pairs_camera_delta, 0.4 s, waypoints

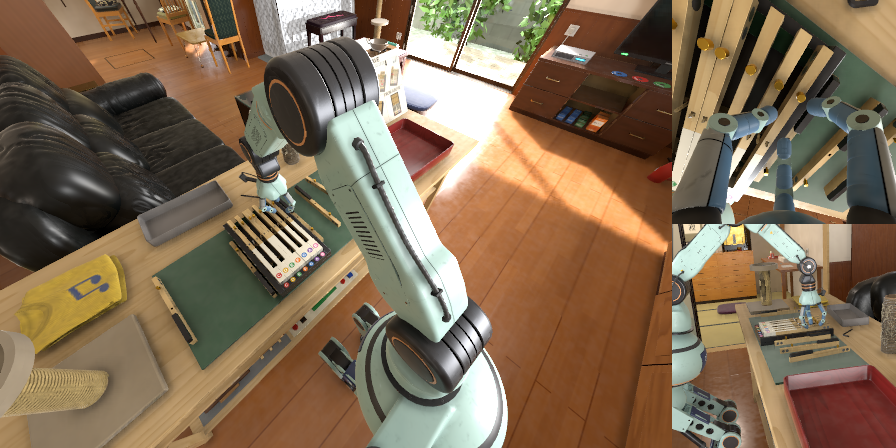R -200 -59 771, -4 53 85, 71 -58 40, 43, tips 0 -17 146, 31 18 147, -31 18 147. Base. Camera 673, 0 -57 -82

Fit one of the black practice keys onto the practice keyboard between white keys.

position x=+5 y=-14 z=-19 rotation rx=+0.0 ry=-3.0 rz=-4.3 grip=-2 thumb thumb_x=+0 thumb_y=+1 thumb_z=+0 index index_x=-1 index_y=-1 index_z=+0 middle middle_x=+1 middle_y=-1 middle_z=+0 | base forward=+0 left=+0 turn_left=+0.0
